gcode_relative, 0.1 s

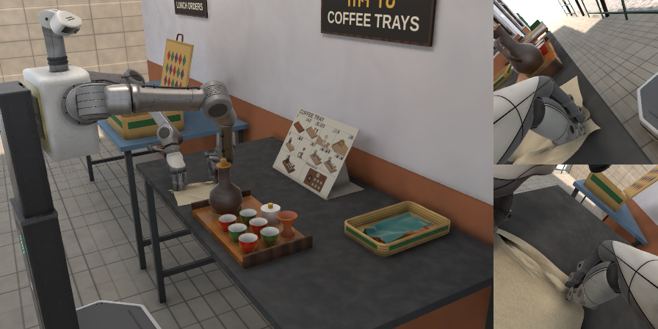R 617 -7 17, 1 1 -100, 13 99 1, 0, tips 17 41 135, 26 55 136, 9 55 136, -11 44 66. L 442 15 16, 0 -1 -100, 14 99 -1, 0, tips 17 -42 134, 25 -58 135, 7 -56 135, -11 -44 65. Base. Camera -309 -1731 828, 50 79 -36, 84 -55 -4

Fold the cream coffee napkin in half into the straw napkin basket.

T1 M100 (ring) 0.0 1.2 -1.8
